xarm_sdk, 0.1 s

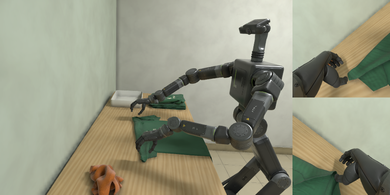R 701 -286 79, 43 1 -90, 90 4 43, 44, tips 15 17 124, 21 77 125, 4 77 126, -13 77 121, -27 79 110. L 604 252 74, 25 -1 -97, -97 4 -25, 45, tips 15 -17 124, 21 -77 125, 4 -77 125, -13 -77 122, -28 -79 109. Base. Camera 579 1293 678, 3 -96 -29, -100 -4 5
right.set_servo_cartesian([701.1, -286.0, 79.3, 154.6, 0.1, 92.2])
right.set_gripper_position(392)
right.move_thumb(14.8, 17.4, 124.4)
right.move_index(21.2, 76.6, 125.3)
right.move_middle(4.0, 76.7, 125.5)
right.move_ring(-12.6, 76.7, 121.3)
right.move_little(-27.3, 79.2, 109.5)
left.set_servo_cartesian([604.0, 252.2, 74.0, -165.2, -0.1, -92.4])
left.set_gripper_position(396)
left.move_thumb(14.6, -17.0, 124.3)
left.move_index(21.3, -76.8, 125.2)
left.move_middle(3.6, -76.7, 125.3)
left.move_ring(-12.5, -77.1, 121.9)
left.move_little(-27.6, -79.2, 109.4)
base.move(0.0, 0.0, 0.0)

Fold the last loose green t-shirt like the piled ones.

right.set_servo_cartesian([696.4, -285.9, 91.9, 155.8, -0.2, 92.1])
right.set_gripper_position(445)
right.move_thumb(14.9, 13.9, 124.4)
right.move_index(21.2, 79.4, 125.3)
right.move_middle(4.0, 79.2, 125.5)
right.move_ring(-12.6, 79.7, 121.3)
right.move_little(-27.3, 82.0, 109.5)
left.set_servo_cartesian([601.6, 252.2, 86.7, -165.8, 0.0, -92.4])
left.set_gripper_position(441)
left.move_thumb(15.4, -14.4, 124.3)
left.move_index(21.3, -79.4, 125.2)
left.move_middle(3.6, -79.3, 125.2)
left.move_ring(-12.5, -80.0, 121.9)
left.move_little(-27.6, -81.7, 109.4)
